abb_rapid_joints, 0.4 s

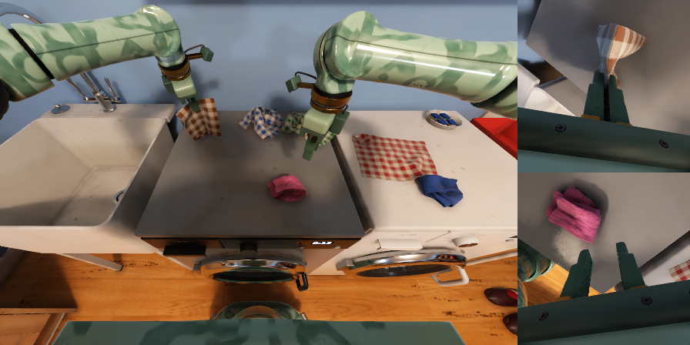R joints 109 34 -91 105 135 -112 51, 479 -129 996, 0 1 -100, 84 -55 0, 31. L joints 113 28 -102 71 116 -89 1, 670 200 999, 31 1 -95, -88 -38 -29, 3. Torso joints 268. Base. Head 0 52. Camera 171 0 1296, 62 0 -79, 0 -100 0
T_ROB_R: MoveAbsJ [109.4,34.3,-90.6,105.2,134.8,-112.0,50.7], vmax, fine, tool0;
T_ROB_R: g_MoveTo 30.9;
T_ROB_L: MoveAbsJ [112.9,28.5,-102.2,70.5,116.1,-88.7,0.7], vmax, fine, tool0;
T_ROB_L: g_MoveTo 3.0;
Set_torso [268.0];
Set_base [0.0,0.0,0.0];
Set_head [0.1,51.7];

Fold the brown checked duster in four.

T_ROB_L: MoveAbsJ [107.8,25.2,-97.2,58.8,106.1,-81.0,-24.6], vmax, fine, tool0;
T_ROB_L: g_MoveTo 1.4;
Set_base [0.0,-0.1,0.0];
Set_head [0.2,51.7];
